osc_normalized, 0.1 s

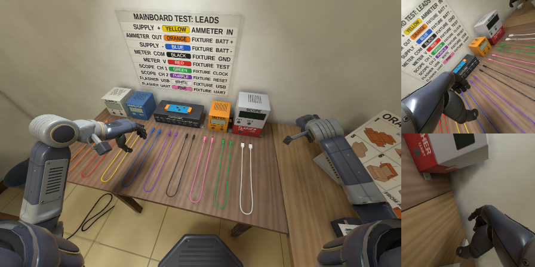R 553 -481 871, 13 -58 -81, 99 8 10, 48, tips 15 4 125, 15 89 125, 6 43 75, -10 40 66, -22 39 60. L 448 241 933, 12 -8 -99, -84 52 -15, 53, tips 15 -13 124, 21 -81 125, 4 -80 125, -12 -82 121, -28 -83 109. Base. Head 0 48. Camera 111 -1 1360, 67 0 -74, 0 -100 0

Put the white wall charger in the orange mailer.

[0.057, -0.116, -0.035, -0.052, 0.013, -0.071, 0.01, 0.000, 0.000, 0.000, 0.000, 0.000, 0.000, 0.000, 0.000, 0.000, 0.000, 0.000, 0.000, 0.000, 0.000, 0.000, 0.000, -0.002, 0.001, 0.000, 0.000, 0.000, -0.10, 0.000, 0.000, 0.000, 0.000, 0.000, 0.000, 0.000, 0.000, 0.000, 0.000, 0.000, 0.000, 0.000, 0.000, 0.000, 0.000, 0.000, 0.000, 0.000, 0.000]
